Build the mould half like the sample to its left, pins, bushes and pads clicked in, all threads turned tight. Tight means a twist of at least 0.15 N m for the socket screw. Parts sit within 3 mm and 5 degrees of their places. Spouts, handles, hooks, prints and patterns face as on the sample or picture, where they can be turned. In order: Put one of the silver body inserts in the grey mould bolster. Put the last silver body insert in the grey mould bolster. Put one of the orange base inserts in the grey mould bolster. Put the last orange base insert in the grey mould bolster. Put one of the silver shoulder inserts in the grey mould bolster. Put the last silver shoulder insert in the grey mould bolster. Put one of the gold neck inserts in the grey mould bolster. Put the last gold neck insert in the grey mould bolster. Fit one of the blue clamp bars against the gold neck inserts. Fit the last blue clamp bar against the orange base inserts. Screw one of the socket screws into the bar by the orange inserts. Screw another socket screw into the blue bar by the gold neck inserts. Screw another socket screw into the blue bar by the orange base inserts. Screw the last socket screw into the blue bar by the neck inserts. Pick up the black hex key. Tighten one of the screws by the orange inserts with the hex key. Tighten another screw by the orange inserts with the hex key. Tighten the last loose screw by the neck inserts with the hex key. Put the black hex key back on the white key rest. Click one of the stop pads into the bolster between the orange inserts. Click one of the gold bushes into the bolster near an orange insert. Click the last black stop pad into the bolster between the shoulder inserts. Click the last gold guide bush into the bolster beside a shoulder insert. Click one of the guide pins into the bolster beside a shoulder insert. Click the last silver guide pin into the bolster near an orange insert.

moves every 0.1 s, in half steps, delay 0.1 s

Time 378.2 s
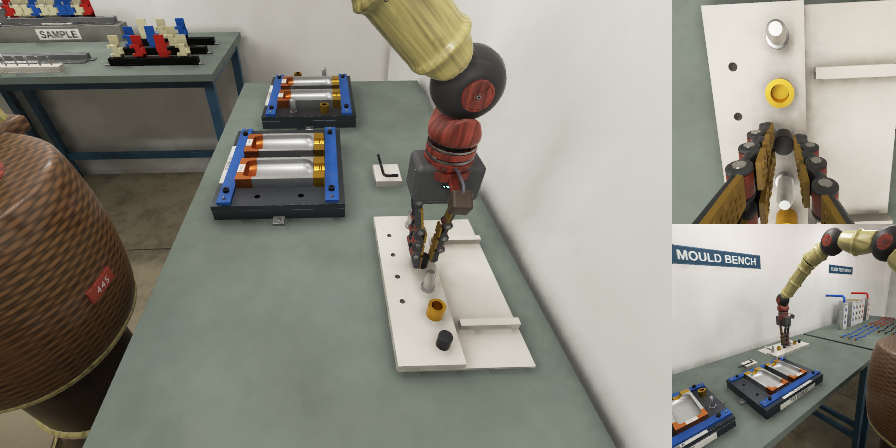C542 R537607355500600500600500504018e454472351

R498472498
R498460500
R496446500
R494436502
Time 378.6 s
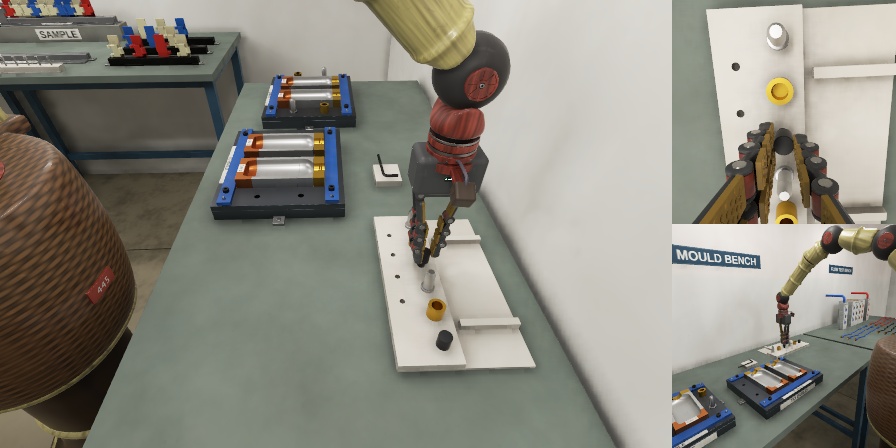C542 R537602356500600500600500504018e452468351

R482440512
R466452528
R440472550
R422486566
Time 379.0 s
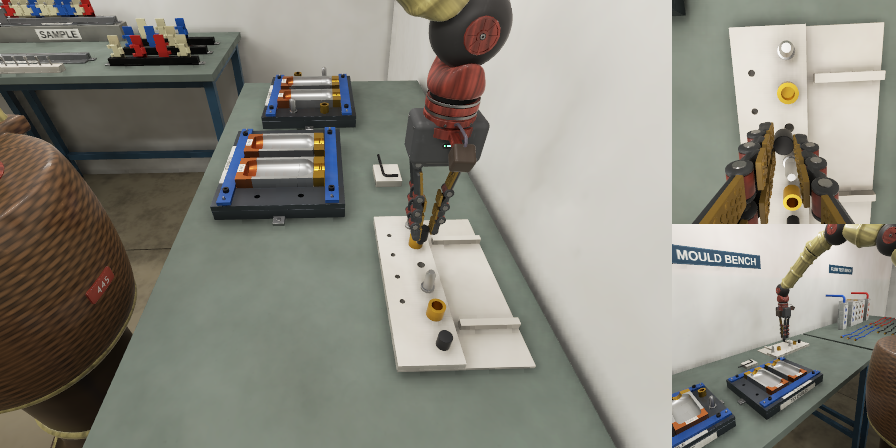C542 R532592360500600500600500504018e445459354

R406496578
R400496584
R396496586
R396496586
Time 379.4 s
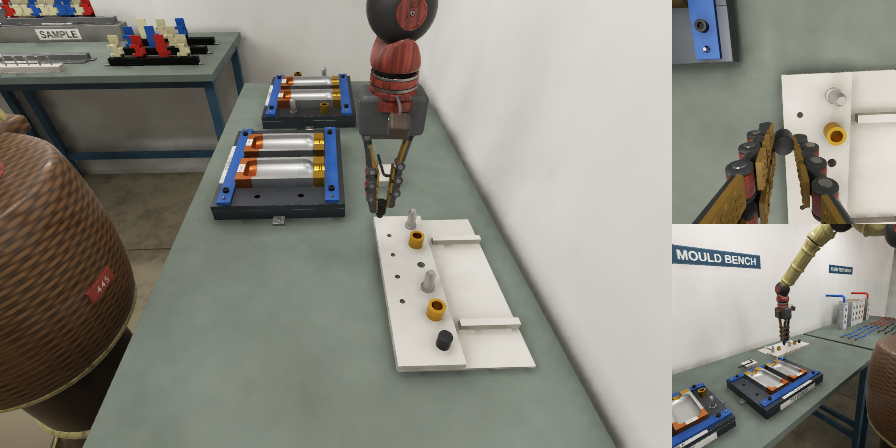C542 R514591377501600500600499504018e435450363

R398496586
R398496588
R398496588
R398496588
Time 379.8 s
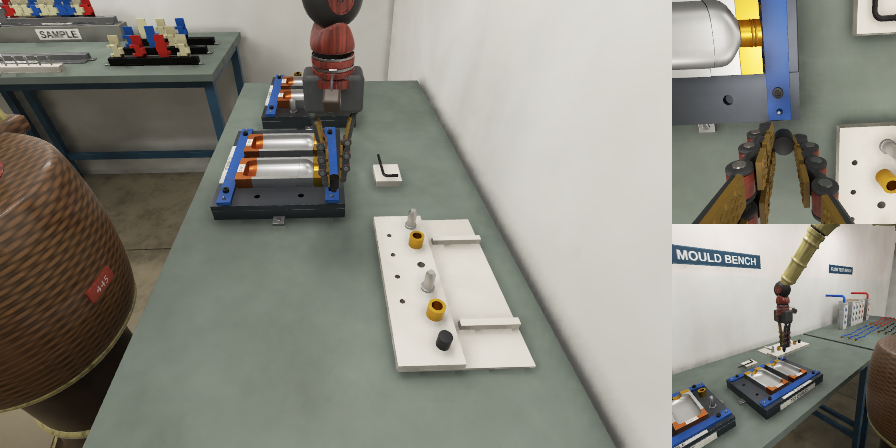C542 R496591393501600500600499504018e427445369

R398496588
R398496588
R398498586
R402496584
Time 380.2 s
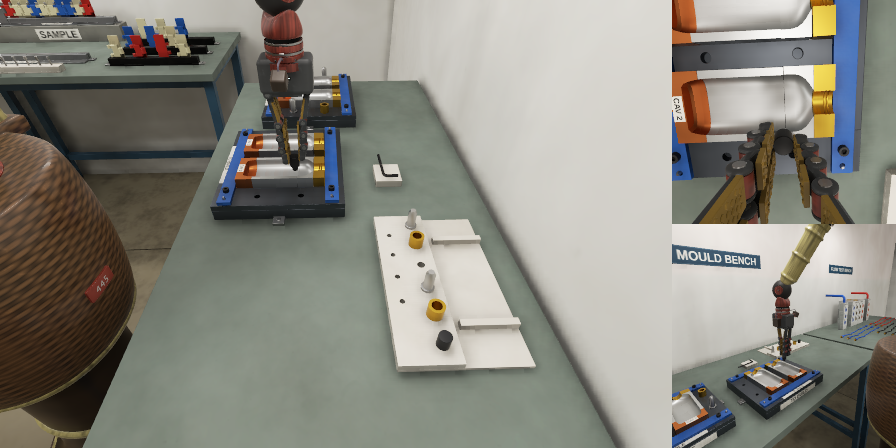C542 R475591411500600500600500504018e416441379

R414498572
R432502560
R454514538500500502500
R474524520
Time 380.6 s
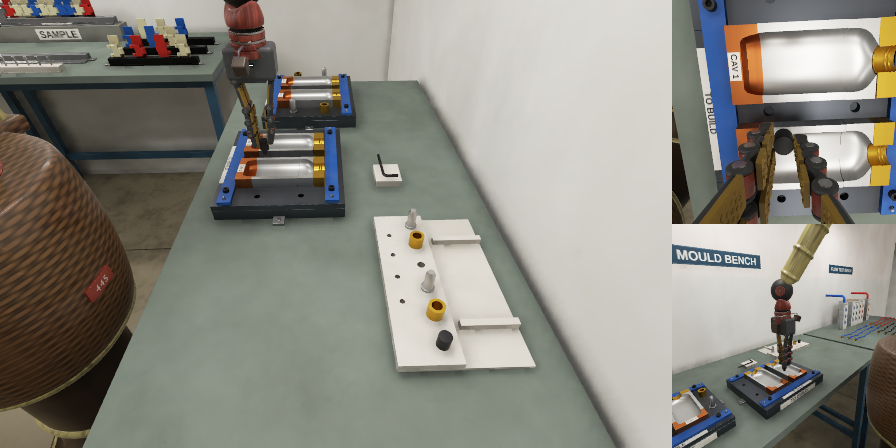C542 R458591427500600500600500504018e407439386

R490524506
R496518502
R498506500
hold
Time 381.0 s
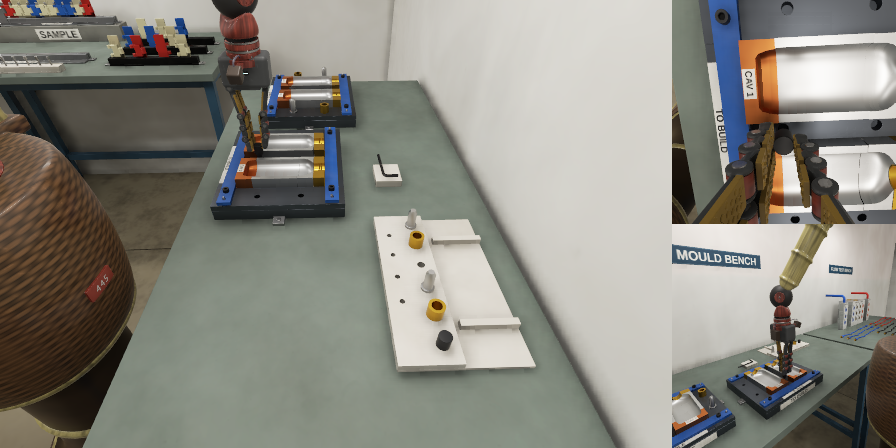C542 R455597430499600500600501504018e408442390

hold
hold
R500498496
R500500496
